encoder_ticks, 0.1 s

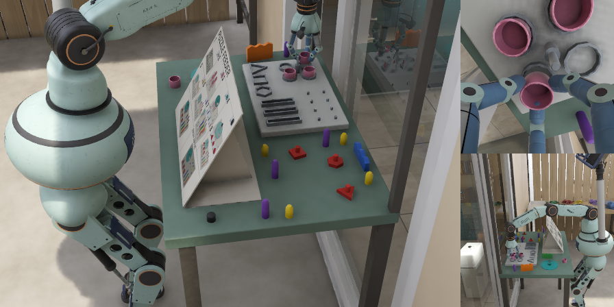R joints -24 66 38 -5 69 -100, 623 282 64, 1 -2 -100, -58 81 -2, 29, tips 0 -23 146, 19 11 146, -20 11 146. Torso joints 284. Base. Camera 219 -1295 978, 7 77 -63, 99 -12 -3
1773,2802,2483,1994,2831,913,29,0,-23,146,19,11,146,-20,11,146,284,0,0,2048

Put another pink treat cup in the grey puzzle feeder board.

1773,2800,2496,1993,2815,915,15,0,-12,141,4,3,139,-5,2,138,284,0,0,2048
